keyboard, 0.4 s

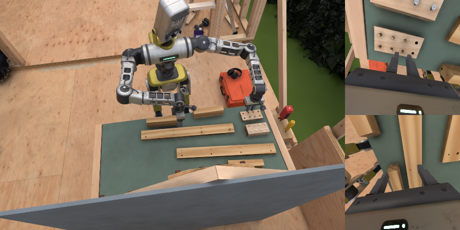R -3 1186 695, 0 100 0, 13 0 -99, 78. L 456 1234 785, 0 100 0, -99 0 -12, 21. Base. Camera 1317, -3 85 52, 100 4 0

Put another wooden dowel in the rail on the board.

L> d1 f6
